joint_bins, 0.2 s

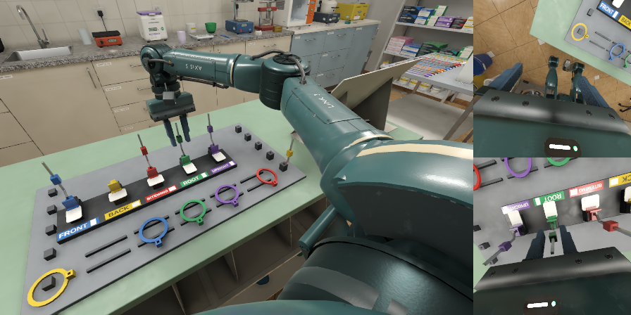R joints 94 34 -93 59 -80 101 -144, 554 -273 125, -20 4 -98, 18 98 0, 30. L joints 125 52 -95 114 119 -102 64, 363 206 285, 0 0 -100, 0 -100 0, 110. Torso joints 368. Base. Head -43 40. Camera 91 -58 465, 56 -52 -64, -68 -73 0

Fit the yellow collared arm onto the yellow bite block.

130 127 129 127 128 130 128 69 128 128 128 128 128 128 128 255 128 128 128 128 128 128
